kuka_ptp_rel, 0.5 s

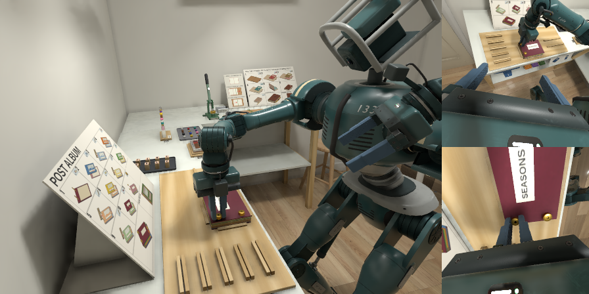R joints 80 10 -72 73 -104 102 156, 520 -20 848, 0 0 -100, -99 10 0, 15. L joints 57 62 -2 142 -79 96 34, 326 198 1065, 56 -50 -66, -63 -77 4, 110. Torso joints 268. Base. Camera 737 539 1269, -36 -86 -36, -91 40 -4

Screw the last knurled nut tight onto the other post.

R: PTP_REL {A1 2.49, A2 0.56, A3 -3.81, A4 -0.22, A5 3.62, A6 -2.34, A7 -63.02}
R: GRIP(30.1)
